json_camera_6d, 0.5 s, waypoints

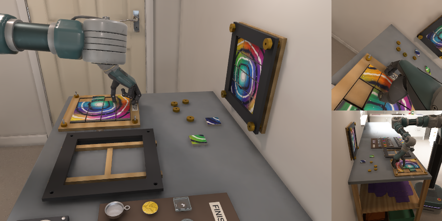R -165 -41 992, -16 88 45, 97 7 21, 58, tips 15 11 124, 24 84 125, 6 84 125, -10 40 66, -22 39 60. Base. Camera 452, 2 -89 -46
{"arm": {"position": [-0.165, -0.041, 0.992], "rotation": [-0.153, -0.476, 0.866, 0.974, 0.074, 0.213], "gripper": 0.058, "thumb": [0.015, 0.011, 0.124], "index": [0.024, 0.084, 0.125], "middle": [0.006, 0.084, 0.125], "ring": [-0.010, 0.040, 0.066], "little": [-0.022, 0.039, 0.060]}, "base": [0.000, 0.000, 0.000]}

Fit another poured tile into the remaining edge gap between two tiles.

{"arm": {"position": [-0.141, -0.071, 0.953], "rotation": [0.071, -0.473, 0.878, 0.987, 0.162, 0.008], "gripper": 0.062, "thumb": [0.015, 0.008, 0.124], "index": [0.024, 0.085, 0.125], "middle": [0.006, 0.085, 0.125], "ring": [-0.010, 0.040, 0.066], "little": [-0.021, 0.039, 0.060]}, "base": [0.000, 0.000, 0.000]}
